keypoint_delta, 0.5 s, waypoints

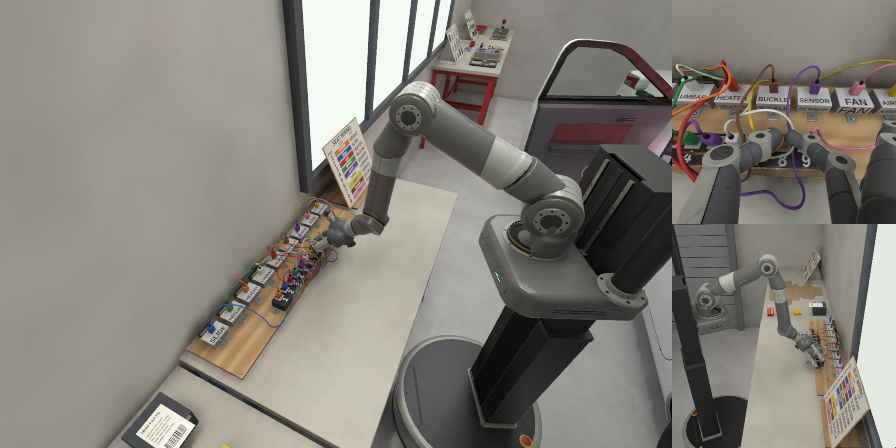R -79 867 914, -70 64 32, 44 2 90, 4, tips 0 -15 175, 30 123 158, 0 12 177, -30 124 158. Base. Camera 951, 0 65 76, 100 1 0

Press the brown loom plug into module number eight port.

R500506500495501487507502511t500495501i500501499m500510503r500501499
